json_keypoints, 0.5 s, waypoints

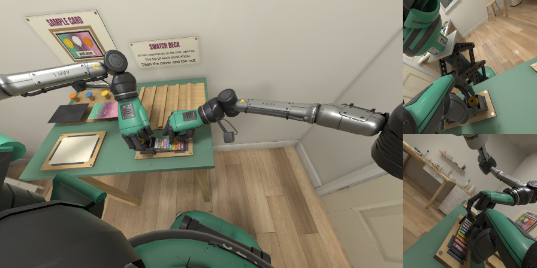R 333 242 834, -27 43 -86, -47 72 51, 0, tips 21 44 80, 17 50 125, 6 44 74, -10 40 66, -22 39 60. L 287 325 861, 0 1 -100, 81 59 0, 24, tips 16 -27 124, 24 -67 126, 6 -66 125, -9 -40 60, -21 -39 54. Base. Head 23 47. Camera 144 30 1244, 50 27 -82, 38 -92 -7
{"right": {"points": [365.5, 189.5, 937.6, 338.2, 234.3, 829.3, 328.8, 248.8, 839.4], "thumb": [21.0, 43.8, 80.3], "index": [16.8, 49.9, 125.1], "middle": [5.8, 43.7, 74.4], "ring": [-10.2, 40.0, 66.1], "little": [-22.4, 39.0, 59.8]}, "left": {"points": [287.4, 324.4, 981.1, 305.2, 338.3, 861.2, 269.6, 312.2, 861.0], "thumb": [15.9, -27.3, 124.1], "index": [23.9, -66.7, 125.5], "middle": [6.3, -66.1, 124.6], "ring": [-9.4, -40.2, 60.3], "little": [-21.1, -38.8, 54.1]}, "base": [0.0, 0.0, 0.000], "head": [0.396, 0.814]}

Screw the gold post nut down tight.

{"right": {"points": [364.1, 191.2, 934.4, 336.7, 235.8, 825.9, 327.3, 250.2, 836.0], "thumb": [20.9, 43.7, 80.6], "index": [14.9, 58.6, 127.0], "middle": [5.8, 43.7, 74.3], "ring": [-10.4, 40.1, 65.8], "little": [-22.7, 38.3, 59.2]}, "left": {"points": [286.2, 326.0, 980.4, 281.4, 343.7, 860.4, 291.4, 308.4, 860.4], "thumb": [14.9, -31.2, 124.1], "index": [23.9, -61.9, 125.6], "middle": [6.3, -63.6, 125.6], "ring": [-10.4, -40.2, 65.6], "little": [-21.2, -38.6, 59.3]}, "base": [0.0, -0.1, 0.000]}
